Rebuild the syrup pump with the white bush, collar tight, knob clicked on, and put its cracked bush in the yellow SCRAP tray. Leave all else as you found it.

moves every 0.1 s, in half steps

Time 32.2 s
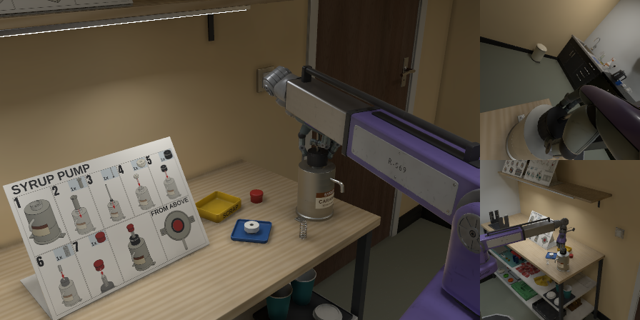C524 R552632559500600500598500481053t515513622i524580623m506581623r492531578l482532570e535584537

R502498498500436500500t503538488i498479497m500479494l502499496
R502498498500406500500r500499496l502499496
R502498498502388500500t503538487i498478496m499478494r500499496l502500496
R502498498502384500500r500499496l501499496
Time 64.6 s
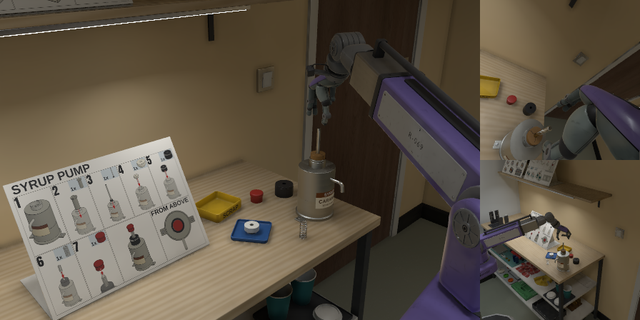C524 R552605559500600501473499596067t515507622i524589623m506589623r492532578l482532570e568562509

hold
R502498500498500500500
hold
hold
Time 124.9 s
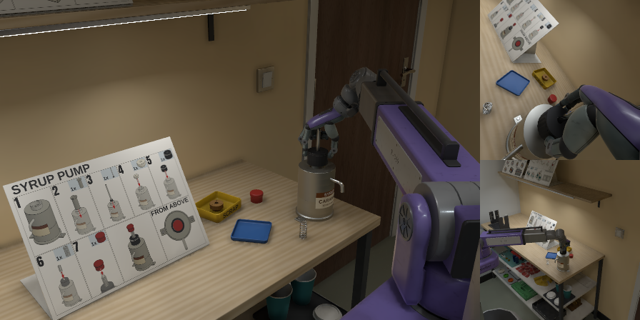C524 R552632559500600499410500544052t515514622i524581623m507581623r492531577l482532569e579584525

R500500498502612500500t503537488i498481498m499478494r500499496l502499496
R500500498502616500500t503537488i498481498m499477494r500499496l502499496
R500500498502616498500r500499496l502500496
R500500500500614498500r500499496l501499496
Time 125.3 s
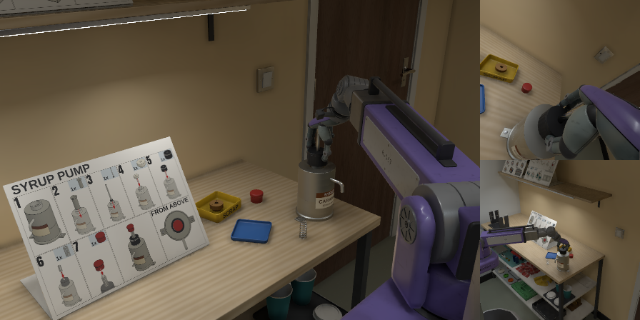C524 R552632558499600499466501594050t516516622i524581623m506581623r492530573l484531564e568584509

R500500500500616498500r500499496l501499496
R500500500502616498500t502537487r500499496l500500497
R502500500502616498500
R502500500500616498500r500499496l500500498
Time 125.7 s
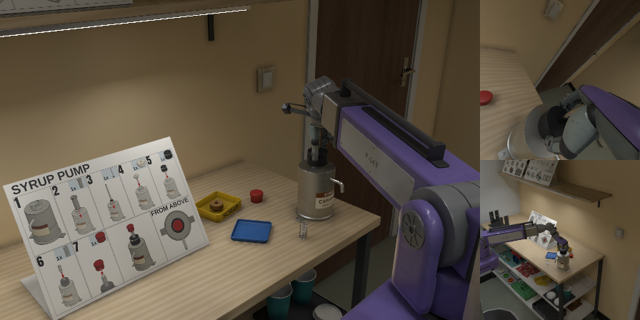C524 R552632558499600500543501590050t515515622i523580623m506580623r492529569l484530559e550584508

R502500500498616498500
R502500500498616496500r500500496l500501498
R502500500498616498500
R502500500498616498500
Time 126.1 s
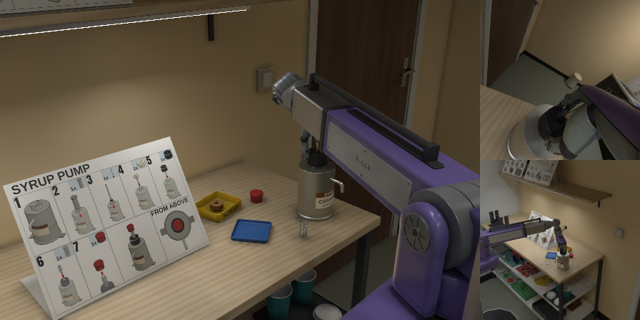C524 R552633559499600501595501533050t515515622i523580623m506580623r492528565l483531557e536584522

R502500500498616498500r500501497
R502502500498608500500
R504502500498570500500
R504500500498530500500
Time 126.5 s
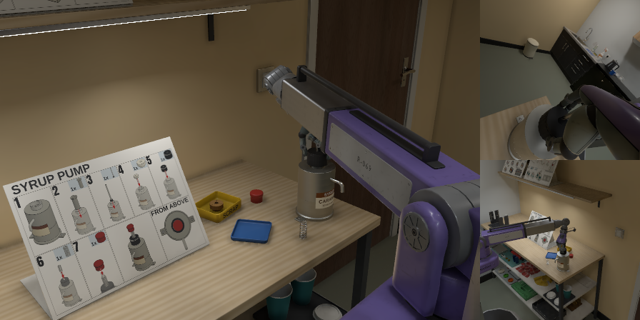C524 R552633559500600502594501465050t514515622i523580623m505580623r492529564l483531556e533584540

hold
hold
R502500498t503529493i499487499m500483496r500500499
R502500498498498500500t501510499i500496500m500494499
R502500498496496500500t500499500i500501500m500501500r499500500
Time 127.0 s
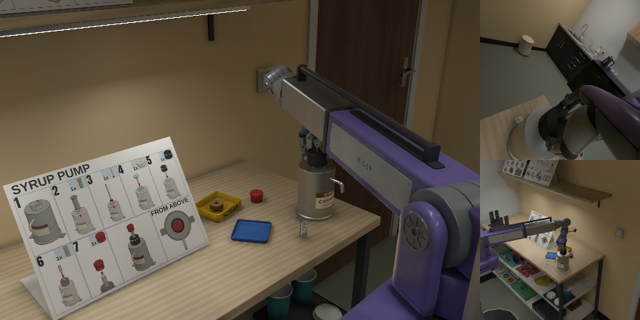C524 R552633559500600501593501463051t513514622i523580623m505580623r492529564l483531556e533584541

R500500498498494500500r499500500
R500498498498486500500i500501500m500501500r500500499
R500498498500474500500t499500500i500501500m500501500r500500499
R502500498500440500500t499498500i500503500m500503500r500500501l500500501
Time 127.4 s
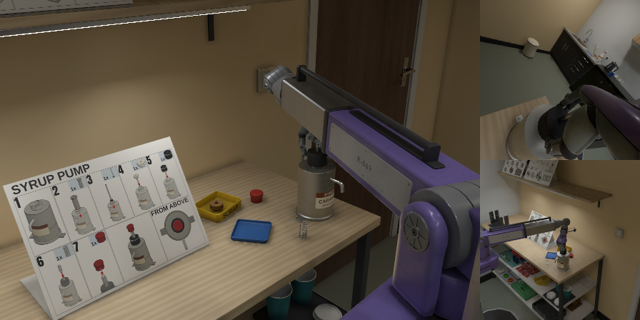C524 R552633559500600500595500469054t514512622i523582623m505582623r492529564l483531556e532584539

R502500498500408500500t500493500i500507500m500507500r500500503l500499504
R502498496500386500500t501495500i500507500m501505500r500499506l500499507
R500496498502384500500t501498500m501502500r499501509l500500505
R500498498502382500500i500501500l500501508
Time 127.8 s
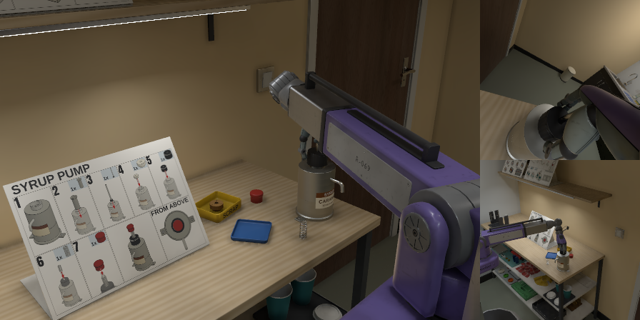C524 R552633559500600499592501540066t514507622i523589623m506587623r492529570l483530562e537584521

R502498498502382500500t501501500i500499500l500501506
R502498498502380502500i500498500r500502504l500502507
R502496498504384502500i500498500r500501503l500500504
R502496498504384502500t500501500r500501502l500501502
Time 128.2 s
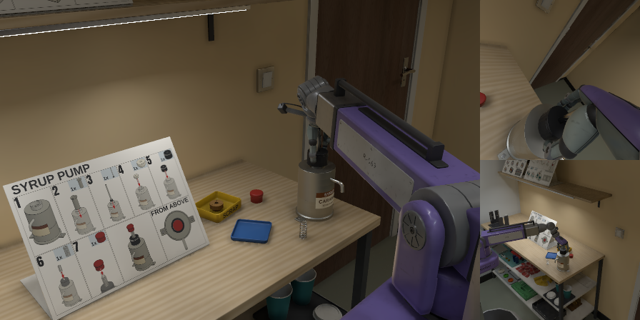C524 R552633559500600498534501594064t515508622i523587623m506587623r491531577l482532569e552584508

R502496498502384502500l500501502
R502496500502382502500
R502496500502382504500
R502498500500382504500l500500501
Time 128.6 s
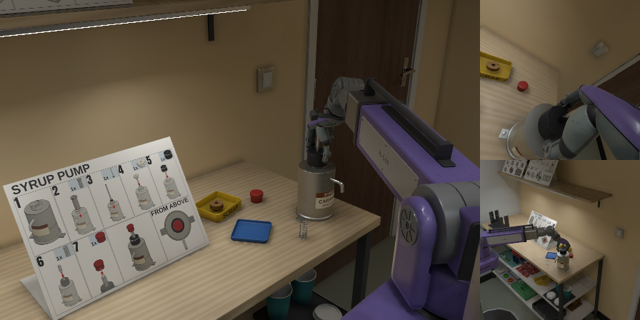C524 R552633558501600500456501590063t515508622i523587623m506587623r491532578l482533570e569584510

R502498502500382504500
R502496502500382504500
R502496502500388504500
R502496500498426502500
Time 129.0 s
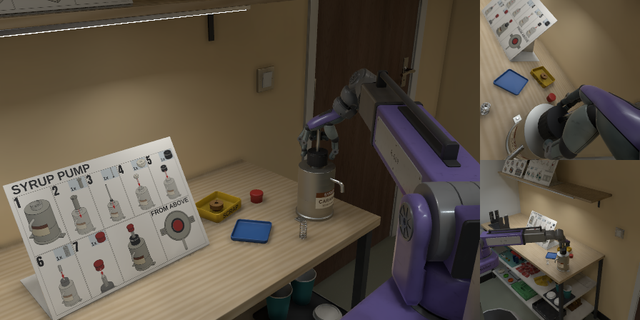C524 R552633559501600501405500532063t515509622i523587623m506587623r491532578l482532570e579584528

hold
R500498498498494502500
hold
hold
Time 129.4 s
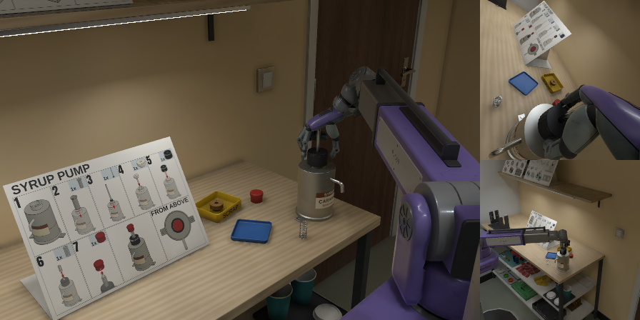C524 R552633559500600500402500518063t515509622i523587623m506587623r491532578l482532570e580584532

R500498498500502500500t500503500i500496500m500496500
Rt500505500i500495500m500495500
R500498498500504500500i500495500m500495500
R500498500500504500500i500495500m500495500
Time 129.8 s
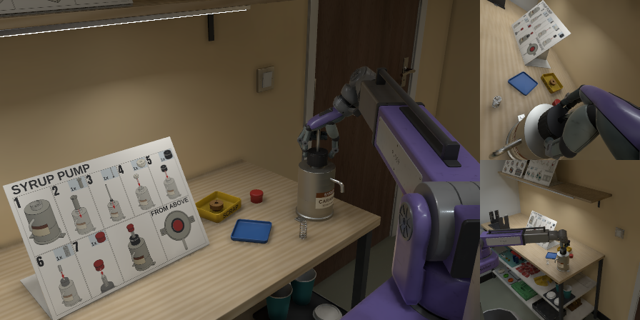C524 R552633559500600500402500519056t515512622i523583623m506583623r491532578l482532570e580584532

R500498500500506500500i501500500m500494500
R500498498500508500500t500504499i500496500m500496499
R502500498500518500500t502520496i499489500m500490498r500499496l501499498
R502500498500532500500t503534490i498481498m499483495l501499496
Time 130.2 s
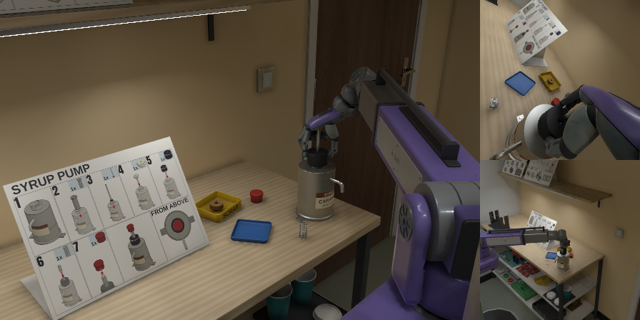C524 R552633559500600500403500524053t514513622i524581623m506581623r491531578l482532570e580584530

R500498498500562500500t504537488i498480497m499480494r500499496l502499496
R500498498500590498500t504537488i498477497m499478494r500499496l502500496
R500498498500608498500r500499496l502500496
R500498498502612500500t504537487r500499496l501499496
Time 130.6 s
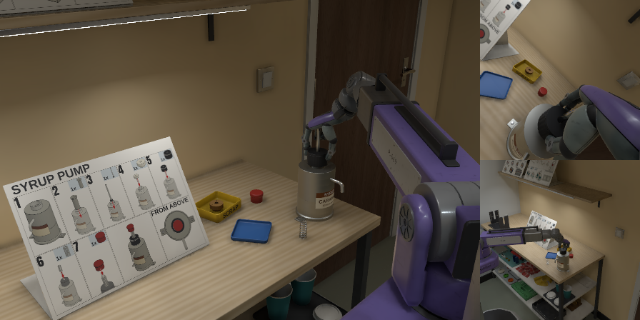C524 R552633559500600499424501565050t515515622i524580623m506580623r492530574l483531565e575584517

R500500498502612500500r500499496l500499496
R500500498502612498500r500499496l500499496
R500498498500612498500
R500498500502612498500r500499496l501501498
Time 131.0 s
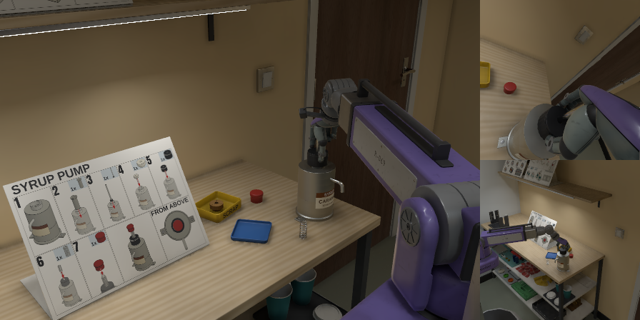C524 R552633558499600499491501600050t515515622i524580623m506580623r492529569l483530559e560584506

R500500500500612498500
R500498500500608498500r500500496l500501499
R500498500500584498500
R500498500500558496500
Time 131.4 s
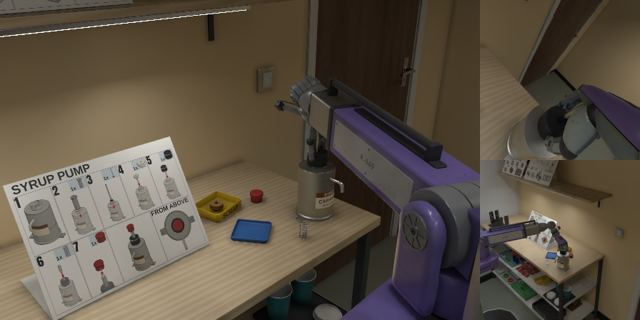C524 R552633558499600500565500576050t515515622i524580623m506579623r492528566l483531557e545584511

R502498500498542498500t504538487r500500497
R502498500498536498500
R502498500500536500500
R502498500500536500500
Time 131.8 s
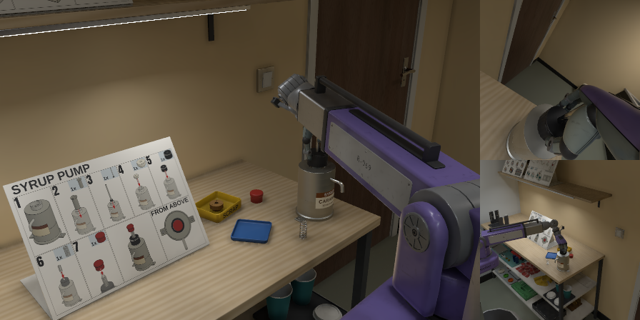C524 R552633558500600500583500556050t514515622i524580623m506579623r492528565l483531557e539584516

R502498500500538500500
R502498500498536498500
R502498500498536498500
R502498500498538500500
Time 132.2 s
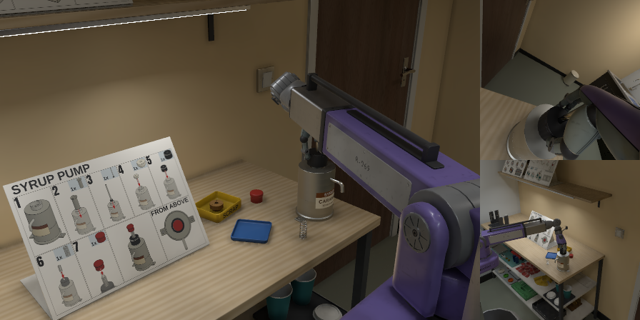C524 R552633559500600500593500537050t512515622i525579623m506580623r492528565l483531557e536584522

R502498498500538500500t508538487
R502498498500538500500
R502498498500536500500t510538487
R502498498498536500500
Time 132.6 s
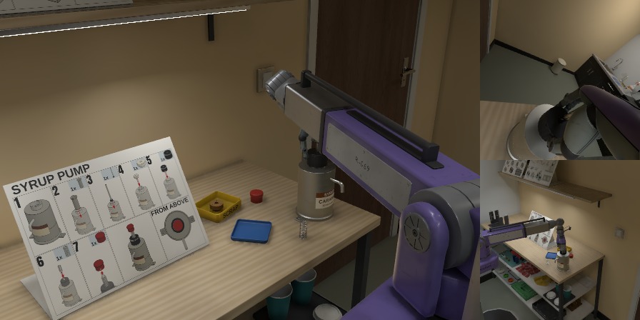C524 R552633559500600501600500510049t511515622i525579623m507580623r492528565l483531557e533584528

R502498498498528500500t511538487i496479497
R502498498498520500500
R502498496500496500500t515539486
hold
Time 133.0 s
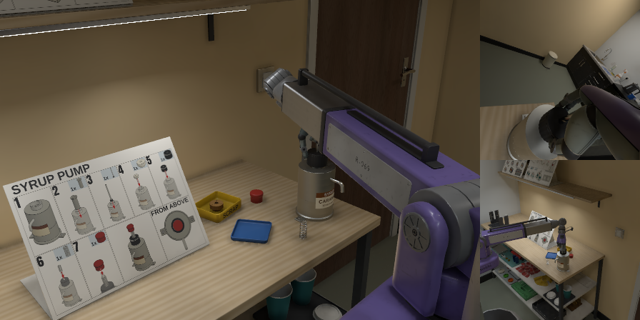C524 R552633559500600500600500500049t509515622i525578623m507581623r492528565l483531557e532584532

hold
hold
Rt515539485
R502498498500502500500t511527493i497486498m499485496
R502498496500500500500t503506500i499497500m500496500r500500499l501500500
